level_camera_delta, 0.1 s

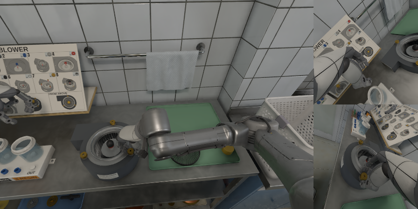R -105 544 307, 2 100 0, -93 1 38, 29, tips 15 27 135, 26 73 136, 7 72 135, -11 45 62. L -476 384 352, 0 100 0, -25 0 -97, 40, tips 14 -22 134, 25 -79 135, 7 -79 135, -11 -43 71. Base. Camera 662, 0 69 73, 100 0 0

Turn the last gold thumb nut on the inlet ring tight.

R500498501499445501503t500499499i500501499m500502500r500498507 L500500500500500500501t500500500m500500500r500499499 B500500500
